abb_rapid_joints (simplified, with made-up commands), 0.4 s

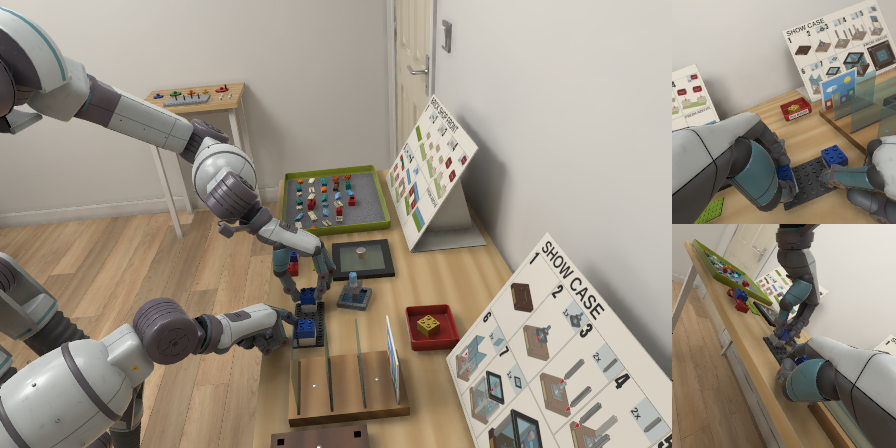R joints 26 37 -32 120 31 -49 -1, 580 -87 0, 26 11 -96, 69 67 26, 0, tips 45 95 117, 40 136 149, 7 50 80. L joints 58 40 -64 119 14 -75 81, 636 43 53, 11 -22 -97, -99 -12 -8, 25, tips 21 -34 153, 29 -79 155, 6 -80 154. Torso joints 503. Camera 809 -729 690, -11 85 -52, 99 8 -8
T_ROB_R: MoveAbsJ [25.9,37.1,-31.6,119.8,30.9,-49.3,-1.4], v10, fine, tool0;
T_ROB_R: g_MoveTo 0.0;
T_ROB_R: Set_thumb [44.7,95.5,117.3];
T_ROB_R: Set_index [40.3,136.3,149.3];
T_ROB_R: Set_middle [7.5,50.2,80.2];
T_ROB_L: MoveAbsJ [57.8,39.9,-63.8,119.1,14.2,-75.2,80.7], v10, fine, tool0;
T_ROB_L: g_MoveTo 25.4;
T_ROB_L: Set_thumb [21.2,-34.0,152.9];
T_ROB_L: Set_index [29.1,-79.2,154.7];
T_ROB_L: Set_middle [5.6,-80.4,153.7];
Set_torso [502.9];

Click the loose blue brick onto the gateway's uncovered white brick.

T_ROB_R: MoveAbsJ [27.7,36.5,-33.0,118.5,30.2,-53.3,-1.5], v40, fine, tool0;
T_ROB_R: Set_thumb [44.8,95.7,117.1];
T_ROB_R: Set_index [40.9,121.0,154.4];
T_ROB_R: Set_middle [7.4,50.3,80.1];
T_ROB_L: MoveAbsJ [56.9,39.4,-64.1,117.4,13.3,-73.6,80.6], v40, fine, tool0;
T_ROB_L: g_MoveTo 10.5;
T_ROB_L: Set_thumb [24.8,-68.2,140.3];
T_ROB_L: Set_index [29.1,-54.8,145.8];
T_ROB_L: Set_middle [6.6,-69.9,150.1];
Set_torso [501.5];
